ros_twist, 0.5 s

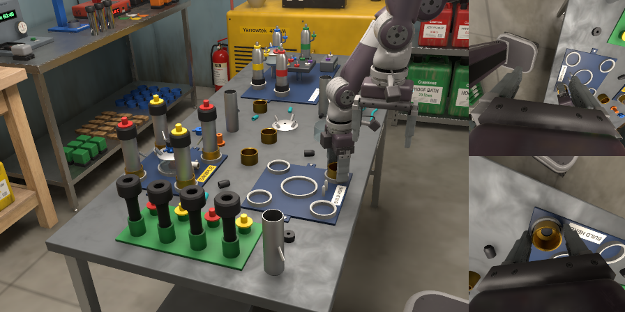R 427 135 32, 0 0 -100, -63 77 0, 64. L 287 286 231, 0 0 -100, 99 15 0, 94. Base. Camera 94 1174 681, 47 -74 -48, -86 -51 -6

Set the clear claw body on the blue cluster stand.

right_twist: {linear: {x: 0.066, y: -0.103, z: 0.131}, angular: {x: 0.00, y: 0.01, z: 0.02}}
right_gripper: {position: 0.064}
left_twist: {linear: {x: -0.042, y: -0.100, z: -0.031}, angular: {x: 0.00, y: 0.00, z: 0.00}}
left_gripper: {position: 0.094}
cmd_vel: {linear: {x: 0.000, y: 0.000}, angular: {z: 0.000}}
